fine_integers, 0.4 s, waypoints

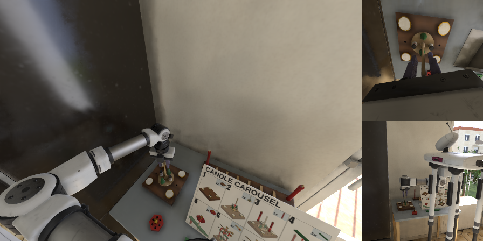R 600 244 918, -1 -1 -100, 16 -99 1, 28. Base. Camera 253 29 1490, 77 27 -58, 33 -94 0
60035,24431,91817,31243,2449,-93,2803,0,0,0

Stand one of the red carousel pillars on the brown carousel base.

60129,24410,97334,31236,2449,-83,4603,-10,7,0
